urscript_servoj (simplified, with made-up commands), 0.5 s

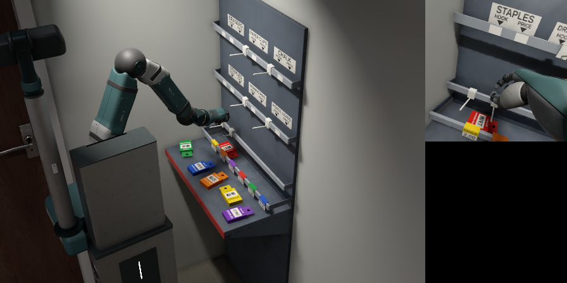R joints 77 21 128 -29 31, 219 -537 162, 40 -34 -85, -20 -94 28, 0, tips 23 57 117, 21 91 125, 6 43 74. Torso joints 603. Base. Camera -1301 351 1287, 72 -40 -57, -51 -86 -3
servoj([1.3365, 0.3744, 2.2394, -0.5033, 0.5453])
rq_move(255)
set_thumb([0.023, 0.057, 0.117])
set_index([0.021, 0.091, 0.125])
set_middle([0.006, 0.043, 0.074])
set_torso([0.603])
set_base([0.000, 0.000, 0.0000])

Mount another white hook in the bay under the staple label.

servoj([1.3356, 0.3729, 2.2400, -0.5025, 0.5460])
set_index([0.022, 0.091, 0.125])
set_base([0.034, 0.000, -0.0003])
